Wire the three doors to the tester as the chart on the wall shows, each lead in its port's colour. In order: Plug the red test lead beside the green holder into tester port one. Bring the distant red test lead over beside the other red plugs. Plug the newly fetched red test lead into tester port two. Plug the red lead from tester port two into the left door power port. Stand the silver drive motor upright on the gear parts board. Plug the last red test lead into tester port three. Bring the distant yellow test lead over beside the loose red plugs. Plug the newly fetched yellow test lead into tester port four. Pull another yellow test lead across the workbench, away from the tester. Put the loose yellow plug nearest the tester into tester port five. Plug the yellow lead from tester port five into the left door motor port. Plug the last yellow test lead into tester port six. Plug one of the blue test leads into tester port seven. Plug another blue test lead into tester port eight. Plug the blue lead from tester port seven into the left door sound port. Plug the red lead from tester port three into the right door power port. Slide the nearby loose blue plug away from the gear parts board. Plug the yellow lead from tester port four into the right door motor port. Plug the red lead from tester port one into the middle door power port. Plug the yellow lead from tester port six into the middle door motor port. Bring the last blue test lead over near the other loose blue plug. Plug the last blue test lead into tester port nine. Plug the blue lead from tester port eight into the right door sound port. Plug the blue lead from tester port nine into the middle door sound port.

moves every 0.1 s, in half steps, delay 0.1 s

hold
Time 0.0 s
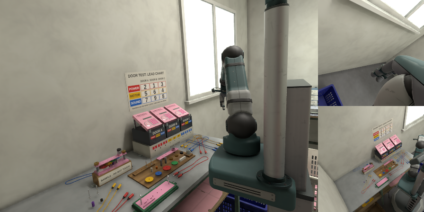C510 R619570569501600500524500597096t515488623i521606624m504606625e594485461

E507492
E521474
E535457
E537455
hold
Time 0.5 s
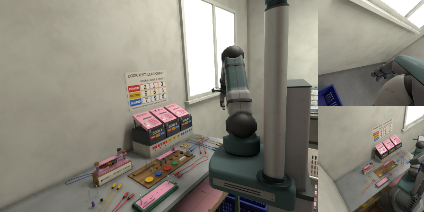C510 R619570569501600500525500597096t515488623i521606624m504606625e594485461

hold
hold
hold
hold
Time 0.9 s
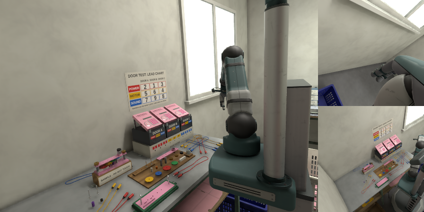C510 R619570569501600500525500597096t515488623i521606624m504606625e594485461

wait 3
Ri498500500m500487500
Ri496500500m500461491
Ri495500500m501444468
Rm502454454
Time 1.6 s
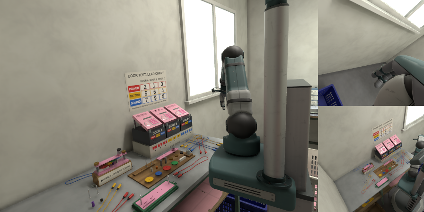C510 R619570569501600500525500597083t515488623i518606624m504566614e594485461

Ri498500500m502477460
Rm501494479
hold
hold
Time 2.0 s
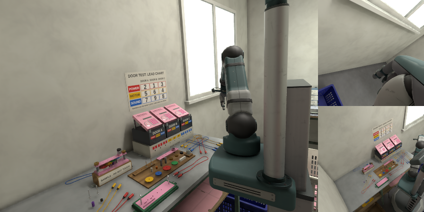C510 R619570569501600500525500597072t515488623i516605624m506543575e594485461

R489502488t500509501i500491501
R475506474500500503500t500511501i500489501
R454512453500500506500t500513501i500487500
R435518435500500506500t500511496i499487490
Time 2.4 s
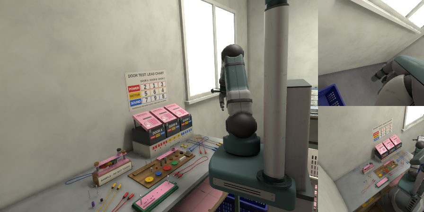C510 R614572564499600500525500597055t515499624i516594625m506543575e592483457

R422522419499498508500t500512490i500486484
R415522412498498510500t501513483i501489484
R413524412498498510500t501510486i501496492
R411524413497496508500t500505492i501496497
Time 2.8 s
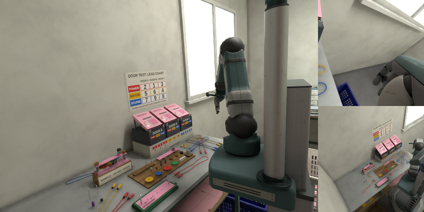C510 R597576546493600500523502597031t517515610i516578608m506543575e587477444

R410524412497494508500t499503497
R411524413495492510500
R413522419495492510500t500506499i500495499m500500498
R420520426497492508500t500502500i499499500m500500499
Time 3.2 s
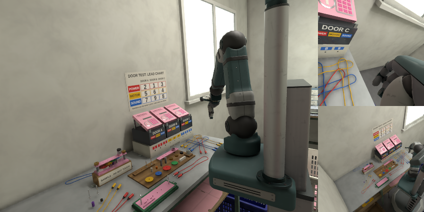C510 R580581528488599497519505598025t516519607i517574607m506543574e583474431

R437516443497492505500t500504499i500496499m500500498
R457510463498494504500t501499500i500502501m500500501
R476504484
Rt500498500
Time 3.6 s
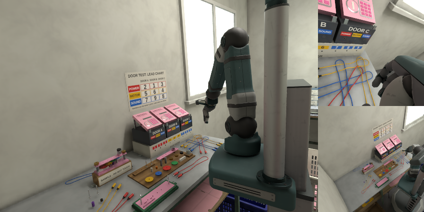C510 R571584519485599496514506599023t517520606i517574608m506543574e582473426

hold
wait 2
R500500500
R500502500
hold
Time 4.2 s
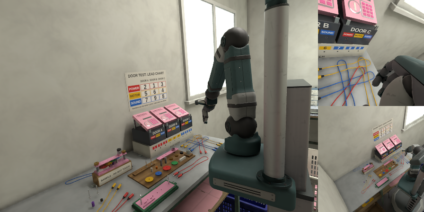C510 R570584519485599496514506599025t516520606i517574608m506543574e582473426

Re499490508
Re500484516
Re499480520
R500502500e498478523
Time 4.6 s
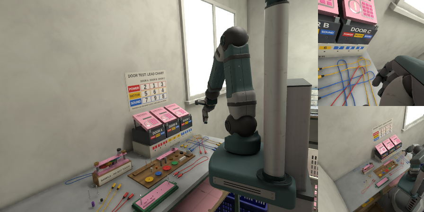C510 R570584519485599496514506599025t516520606i517574608m506543574e582470428

Re498474528
Re498472531
Re498470534
Re499470538
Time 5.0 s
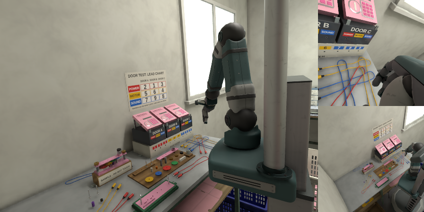C510 R570584519485599496514506599025t516520606i517574608m506543574e582464434

Re497468542
Re497468545
Re497470545
Re497472545
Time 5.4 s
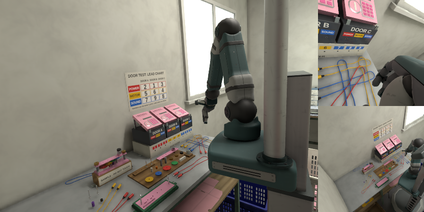C510 R570584519485599496514506599025t516520606i517574608m506543574e581458443

Re497474545
Re497474545
Re497476545
Re497478545
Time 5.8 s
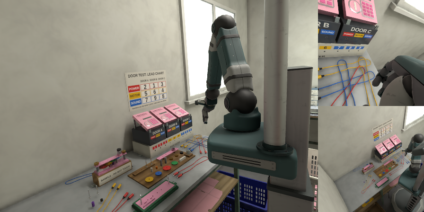C510 R570584519485599496514506599025t516520606i517574608m506543574e580452453

Re498480544
Re497482540
Re498486534
Re498488528
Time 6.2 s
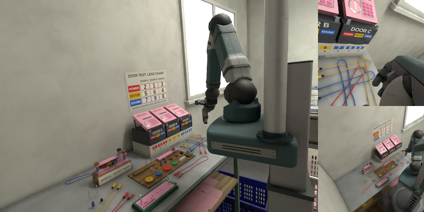C510 R570584519485599496514506599025t516520606i517574608m506543574e580448461

R500498500e500490524
Re500492518
hold
Re499496508
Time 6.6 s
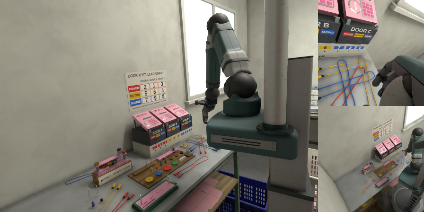C510 R570584519485599496514506599025t516520606i517574608m506543574e580447465

hold
hold
hold
hold
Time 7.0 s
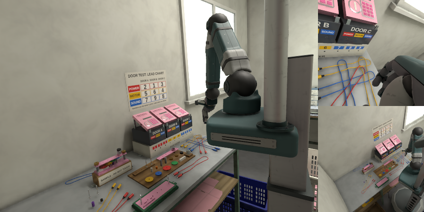C510 R570584519485599496514506599025t516520606i517574608m506543574e580447466

hold
R500500500e499498508
Re499496517
Re498494525
R500502500e498492531
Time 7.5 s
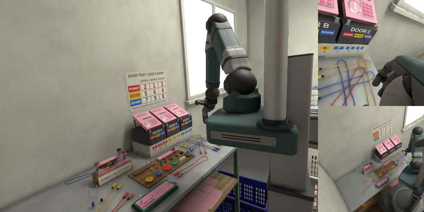C510 R570584519485599496514506599025t516520606i517574608m506543574e579446469

Re499492535
Re497492537
Re497492537
Re498494534
